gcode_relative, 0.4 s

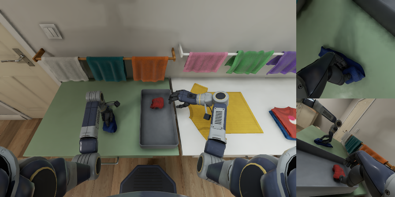R 486 -154 953, 17 44 -88, 33 82 47, 37, tips 15 21 124, 21 73 125, 4 73 125, -13 73 122, -28 76 109. L 418 250 834, -60 4 -80, -80 5 60, 13, tips 15 -33 124, 21 -60 125, 4 -61 126, -13 -60 122, -28 -62 110. Base. Head 0 55. Camera 106 0 1559, 57 0 -82, 0 -100 0

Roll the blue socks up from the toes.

T1 G91 G1 X0.0 Y0.0 Z0.0 A0.0 B0.0 C0.0 S37.1
T2 G91 G1 X1.7 Y-0.2 Z-2.4 A-0.8 B-11.4 C-0.1 S17.0
T2 M100 (thumb) -0.1 1.4 -0.1
T2 M100 (index) 0.0 -2.2 -0.1
T2 M100 (middle) 0.1 -1.8 0.0
T2 M100 (ring) 0.0 -1.2 0.0
T2 M100 (little) 0.0 -1.6 0.0
